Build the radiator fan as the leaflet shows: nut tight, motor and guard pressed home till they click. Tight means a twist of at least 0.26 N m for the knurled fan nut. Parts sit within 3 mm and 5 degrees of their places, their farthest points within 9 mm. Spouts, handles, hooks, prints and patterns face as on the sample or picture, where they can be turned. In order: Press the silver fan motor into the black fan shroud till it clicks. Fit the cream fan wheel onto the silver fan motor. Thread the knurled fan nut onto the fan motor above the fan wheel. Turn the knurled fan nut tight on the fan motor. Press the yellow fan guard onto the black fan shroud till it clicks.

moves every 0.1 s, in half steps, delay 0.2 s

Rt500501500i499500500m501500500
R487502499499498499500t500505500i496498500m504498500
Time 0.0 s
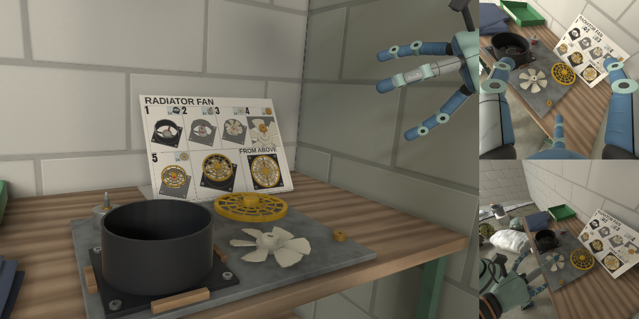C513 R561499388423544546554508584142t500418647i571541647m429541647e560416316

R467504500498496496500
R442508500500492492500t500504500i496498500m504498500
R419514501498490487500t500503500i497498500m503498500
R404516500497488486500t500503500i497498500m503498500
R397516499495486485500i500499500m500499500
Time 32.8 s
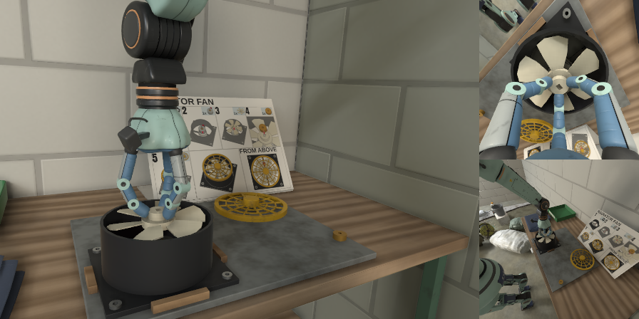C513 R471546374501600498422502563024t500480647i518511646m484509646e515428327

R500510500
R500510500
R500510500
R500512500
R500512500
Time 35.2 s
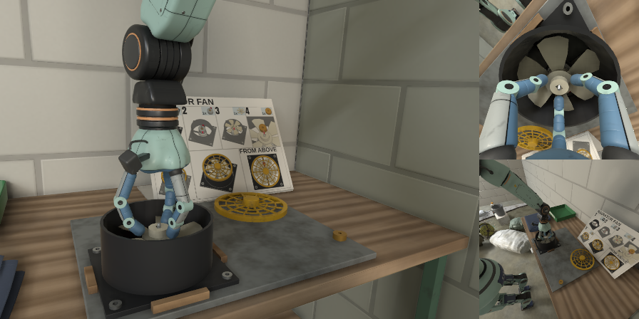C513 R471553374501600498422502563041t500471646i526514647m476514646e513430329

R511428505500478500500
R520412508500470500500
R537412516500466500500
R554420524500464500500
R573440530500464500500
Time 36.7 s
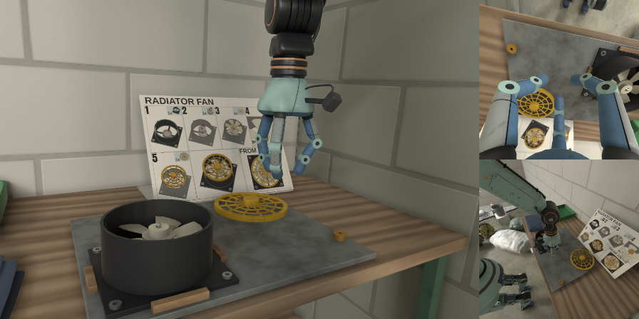C513 R524535395500600499403500477041t500471647i525515647m476514647e536421327

R580558532503464500500
R574562529500464500500
R567562528500466500500
R554558521501470499500
R541550514501476499500
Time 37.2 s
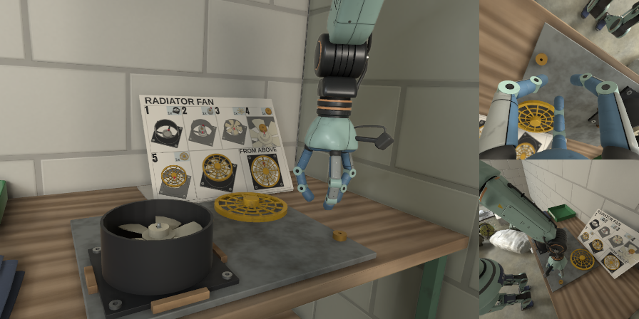C513 R545551403500600499416499446041t500471647i525515647m476514647e542430341

R523538508503486500500
R511526505501492501500
R504514501
R500504500
hold
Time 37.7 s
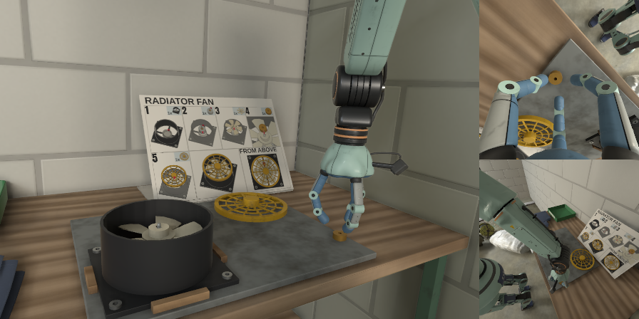C513 R552560405500600500423500436041t500471647i525515647m476514647e545435347

hold
R502510504t500501500i498499500m502499500
R502520507t500505499i494496498m506497498
R503526506t500503500i498498500m502499500
R502530504t500505499i494496498m506496498
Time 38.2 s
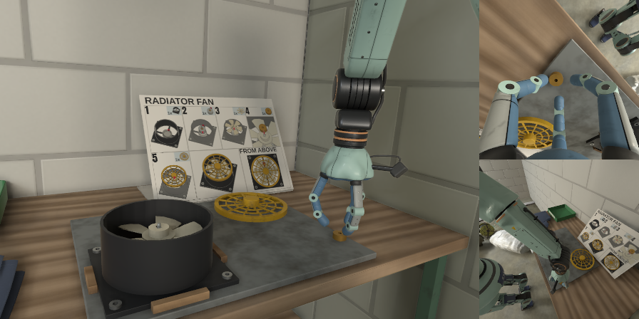C513 R552562406500600500423500436038t500472647i523514647m477513647e545436348

R501524501t500500501i501501501m499501501
R500516500501500499500t500499500
Rm497502501
R500502500t500499500
hold
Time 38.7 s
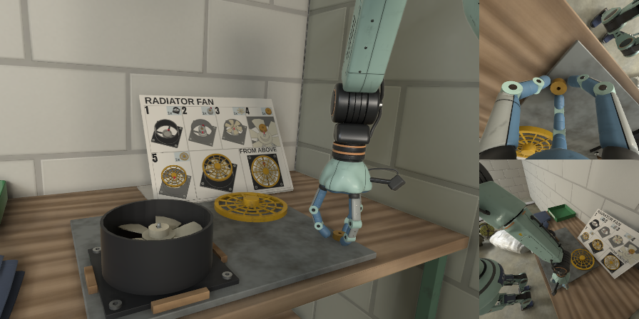C513 R552567407500600500423501436033t500475646i521512647m480512646e545439351

Rt500504500i496498500m503498500
hold
Rt500505500i496497500
Rt500504500i496497500m504498500
Rt500504500i496497500m504498500
Rt500499500i500499500
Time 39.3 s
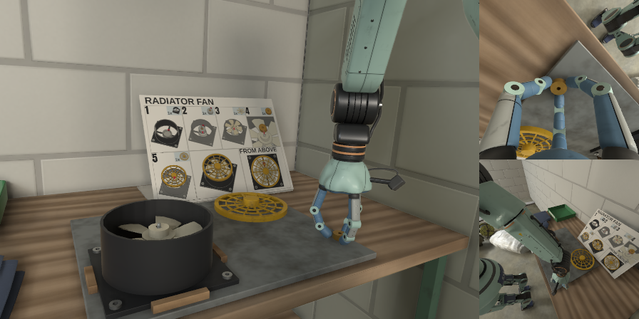C513 R552567407500600500423501436025t500479646i518511647m482510646e545439351

Rt500501500i499499500m500499500
Rt500506498i493496497m506497497
Rt500511495i487492493m511493494
Rt500514493i483490490m516491491
Rt500513494i484490491m515491492
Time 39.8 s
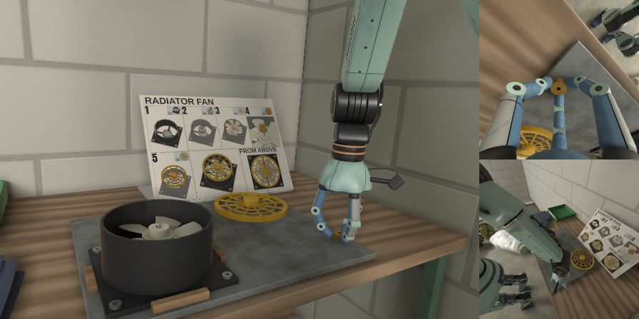C513 R552567407500600500423501436021t500481646i516510646m485509646e545439351

hold
Rm514491492
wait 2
R491488497500496500500
R480472492500492500500
R463460484499482501500
R447456478499470501500
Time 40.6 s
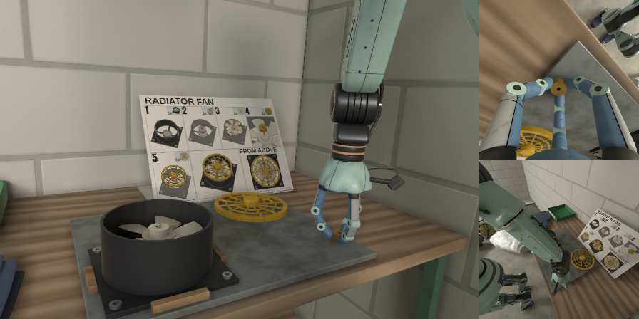C513 R551566406500600501425501434020t500481646i515509646m485509646e544437349

R434456474500464500500
R427456470500464500500
R427460470499464501500
R425462468499464501500
R424466470499464501500
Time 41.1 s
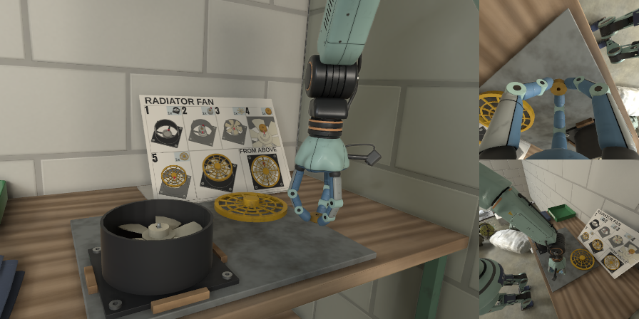C513 R535554399500600501446501416020t500481646i515509646m485509646e537429339

R423466468499462501500
R423468468499464501500
R423470468499464501500
R423474468499462501500
R421476467499462501500
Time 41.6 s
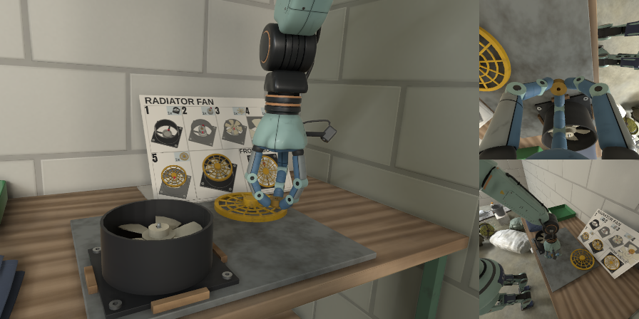C513 R514545391500600500478500402020t500481646i515509646m485509646e531424329

R418478467499464501500i486490492m513490492
R418480467499464501500
R420486468499464501500
R418490467499462501500
R418500467499464501500
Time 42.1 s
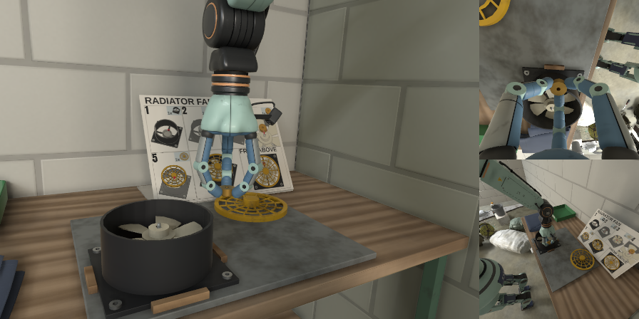C513 R492539382500600499513499401020t500481646i515509646m485509646e525422324

R425510468499466501500
R441522475500470503500
R460532481500476503500
R477532489499484501500
R490526496500492500500
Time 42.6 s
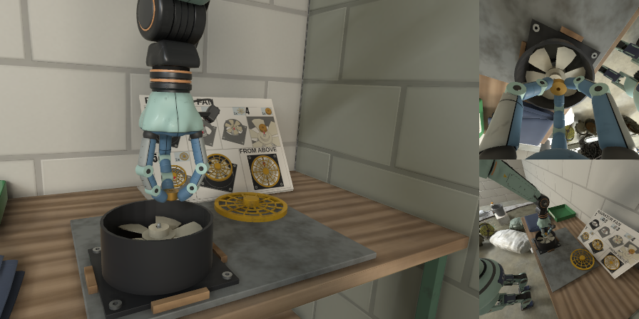C513 R473542374500600499543499410020t500481646i515509646m485509646e517425325

R497514500
hold
hold
R503506500501498501500
R504512498504498501500
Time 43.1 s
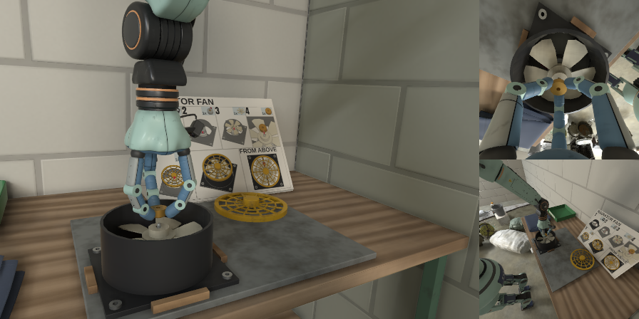C513 R471546373500600499548499412020t500481646i515509646m485509646e515427326

R503512497
R501510499
R500510500i486489492
R500508500
hold
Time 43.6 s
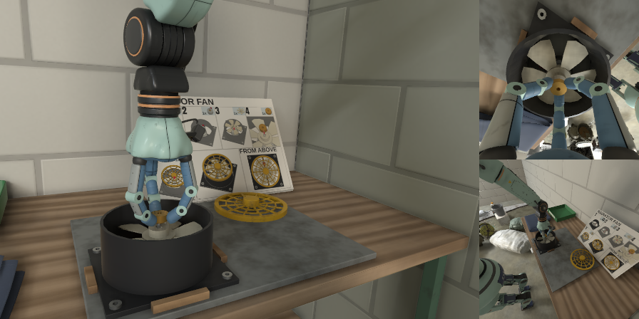C513 R471549373499600501549501413020t500481646i515509646m485508646e515427327

R499502501500508500500
R499502501500546500500
R500502500500588500500
R500502500500608500500
R500502500500612500500
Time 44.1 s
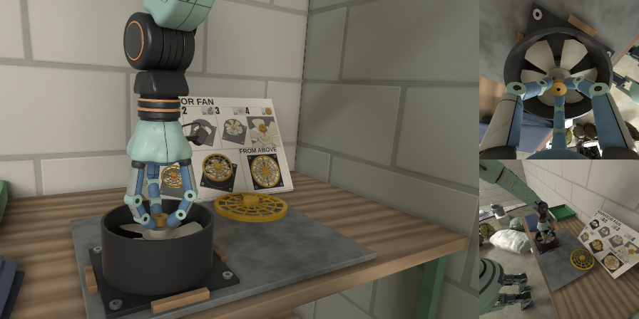C513 R471550373499600501527501404020t500481646i515509646m485509646e515428327

R501502501500612500500
R501502501499612501500
R501502501499612501500
R500502500499612499500i487490493m513489492
R501502499499612499500
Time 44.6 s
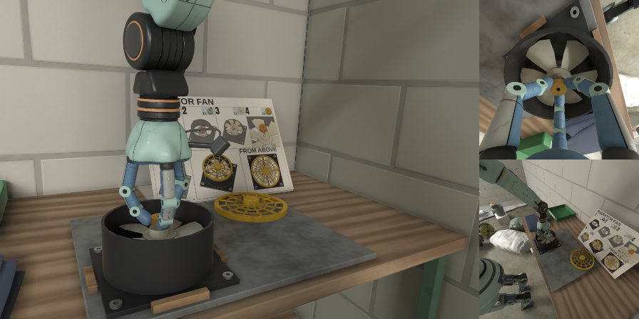C513 R471550373499600501431500427020t500481646i515509646m485509646e515428327

R501502499500610500500
R503502500500612500500
R501502499500612500500
R501502499500612500500
R501502499500612500500
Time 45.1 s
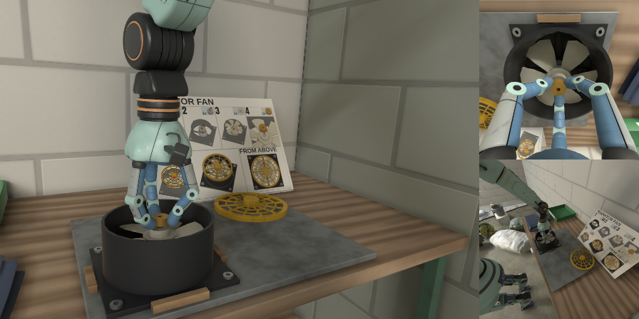C513 R471550373499600501403499522020t500481646i515509646m485509646e514428327

R501502499500612500500
R501502499500612500500t500513494m512488492
R501502499499610501500
R499502499499610501500
R499502499500612500500
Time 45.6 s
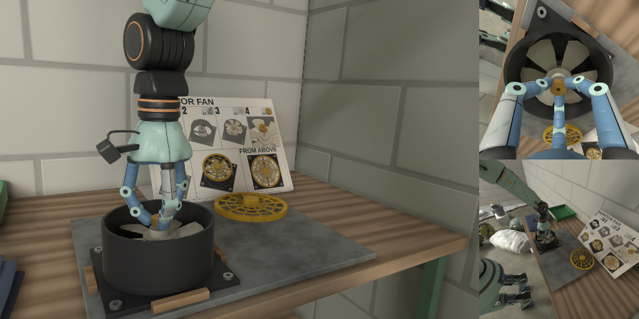C513 R471550373499600501470499596020t500481646i515509646m485509646e515428327

R499502499500612500500
R499502499500612500500
R500502500500612500500
R500502500500610500500
R499502499500612500500
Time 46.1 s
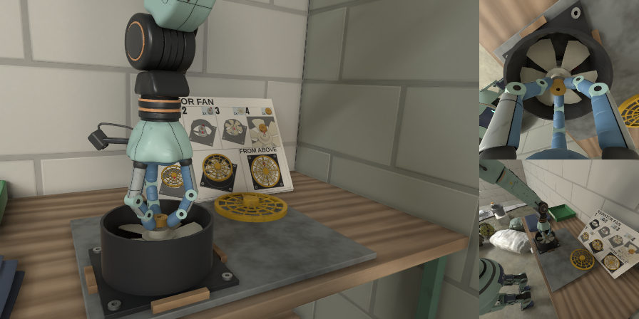C513 R471550373499600501567500574020t500481646i515508646m485509646e515428327

R497502500500612500500
R499502501500612500500
R499502501500612500500
R500502500500606500500
R500502500500566500500
